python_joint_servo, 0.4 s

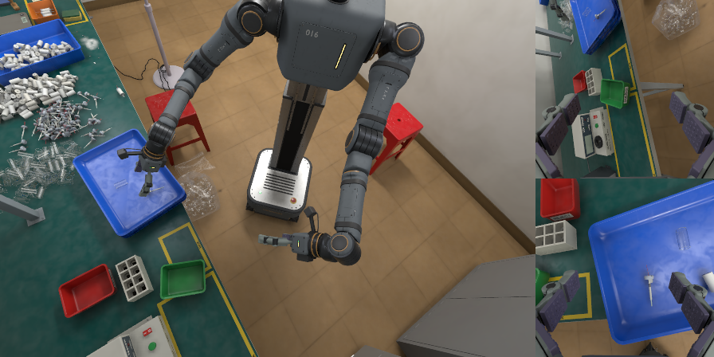R joints 0 43 95 16 -66 -116, 539 -509 204, 48 -38 -79, -78 -60 -18, 106. L joints 54 -5 39 47 -93 -153, 634 -11 291, -8 -76 -65, -37 63 -69, 106. Torso joints 833. Camera 826 -48 1038, -46 -2 -89, -23 97 9
right.servo_j([0.008, 0.742, 1.652, 0.277, -1.151, -2.025])
right.gripper.move(0.106)
left.servo_j([0.937, -0.094, 0.682, 0.814, -1.631, -2.678])
left.gripper.move(0.106)
torso.move(0.833)

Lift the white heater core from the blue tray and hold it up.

right.servo_j([-0.123, 0.554, 1.565, -0.186, -0.936, -1.987])
left.servo_j([0.941, -0.094, 0.674, 0.814, -1.628, -2.680])
